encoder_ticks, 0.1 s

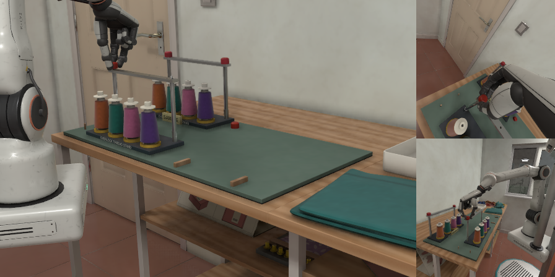R joints -69 1 106 -19 42 4, 269 551 224, -2 1 -100, 51 86 0, 17, tips 22 47 177, 34 85 177, 9 85 176, -14 61 79, -31 60 72. Torso joints 424. Base. Camera 281 -1173 466, 15 95 -28, 99 -17 -3
1264,2064,3250,1828,2528,2098,17,22,47,177,34,85,177,9,85,176,-14,61,79,-31,60,72,424,0,0,2048

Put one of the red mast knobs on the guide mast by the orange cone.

1229,2066,3250,1678,2567,2314,2,21,59,173,32,78,175,9,80,174,-14,61,79,-31,60,72,424,0,0,2048
